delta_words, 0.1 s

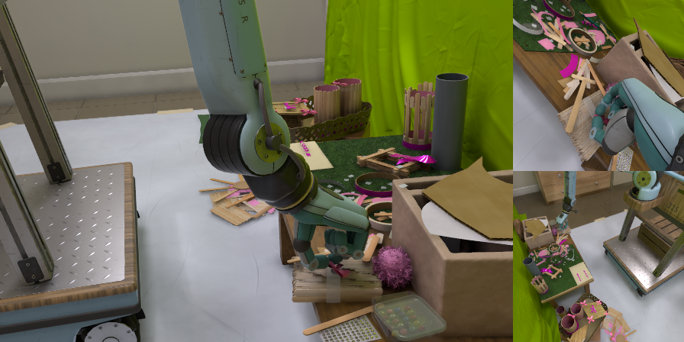R 75 436 693, 1 100 1, 90 -1 44, 0, tips 18 37 106, 19 54 108, 7 44 64, -10 42 57, -22 41 52. Camera 458, -2 39 92, 100 5 0

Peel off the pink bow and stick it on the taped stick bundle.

R right 2 down 5t500503498i500497498m500500500r500500500l500500500
